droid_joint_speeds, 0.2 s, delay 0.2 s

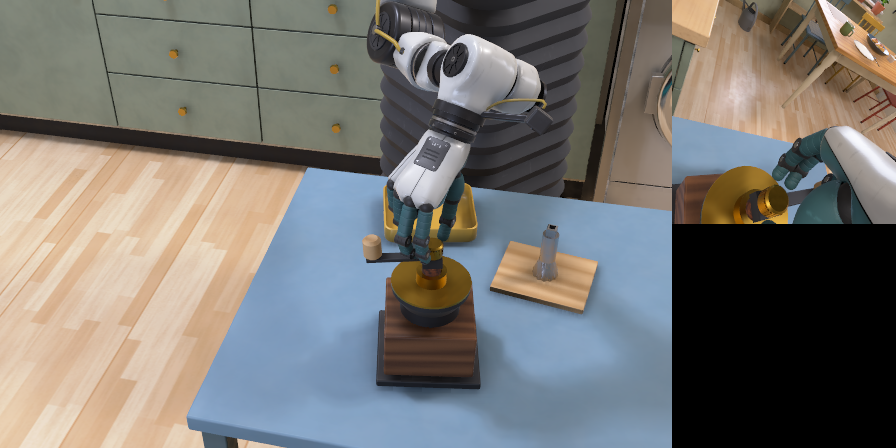R joints 29 29 77 -8 -89 62, 505 -536 196, 2 0 -100, 29 -96 1, 36, tips 15 21 124, 24 73 125, 7 73 126, -10 40 66, -22 40 59. Torso joints 424. Base. Camera 1187 -1091 902, -68 41 -61, 54 84 -3

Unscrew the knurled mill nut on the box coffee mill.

[0.71, -0.14, -1.20, -0.26, -0.32, 1.24, 0.74, 0.000, 0.012, 0.000, 0.000, -0.012, 0.000, 0.000, -0.015, 0.000, 0.000, 0.000, 0.000, 0.000, 0.000, 0.000, 0.000, 0.000, 0.000, 0.00]
